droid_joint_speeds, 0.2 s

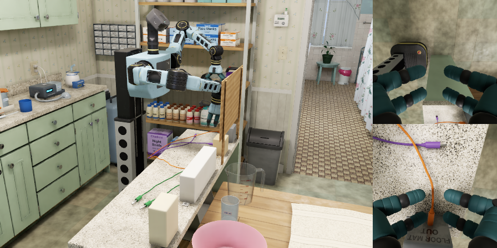R joints 94 27 -106 96 -81 79 149, 431 -79 926, -15 -2 -99, -14 99 0, 22, tips 19 -19 110, 19 19 109, -19 19 109, -19 -19 109. L joints 11 131 -12 133 -57 65 27, 328 339 1055, 0 0 -100, 100 0 0, 22, tips 19 19 109, 19 -19 109, -19 -19 109, -19 19 109. Torso joints 725. Base. Camera 905 -1812 1563, -32 89 -33, 94 34 1

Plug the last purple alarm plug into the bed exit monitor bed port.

[0.09, 0.02, 0.00, 0.40, -0.18, 0.01, -0.84, 0.80, 0.000, 0.000, 0.000, 0.000, 0.000, 0.000, 0.000, 0.000, 0.000, 0.000, 0.000, 0.000, -0.01, 0.00, 0.01, 0.00, 0.00, 0.00, 0.00, 0.81, 0.000, 0.000, 0.000, 0.000, 0.000, 0.000, 0.000, 0.000, 0.000, 0.000, 0.000, 0.000, 0.000, 0.000, 0.000, 0.00]
